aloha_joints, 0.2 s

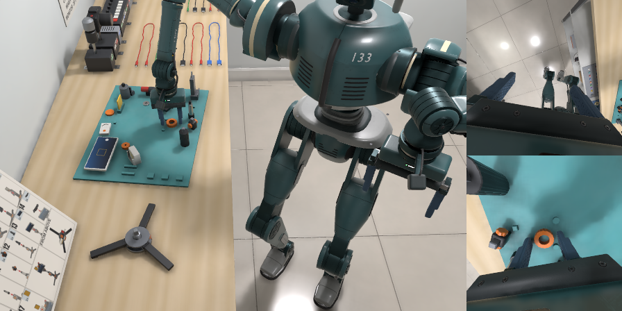R joints 30 111 -93 115 -97 27 -29, 138 -523 24, 0 1 -100, 59 -81 -1, 50. L joints 129 57 -107 112 -65 98 -127, 387 253 373, 0 0 -100, 0 -100 0, 110. Torso joints 395. Base. Camera 1003 269 1025, -59 -37 -71, -53 85 0
[2.257, 1.000, -1.868, 1.956, -1.129, 1.705, -2.209, 1.00, 0.518, 1.942, -1.625, 2.009, -1.697, 0.471, -0.505, 0.46, 0.395, 0.000, 0.000, 0.000]

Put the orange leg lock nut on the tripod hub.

[2.257, 1.000, -1.868, 1.956, -1.129, 1.705, -2.209, 1.00, 0.517, 1.938, -1.625, 2.007, -1.704, 0.471, -0.498, 0.46, 0.395, 0.000, 0.000, 0.000]
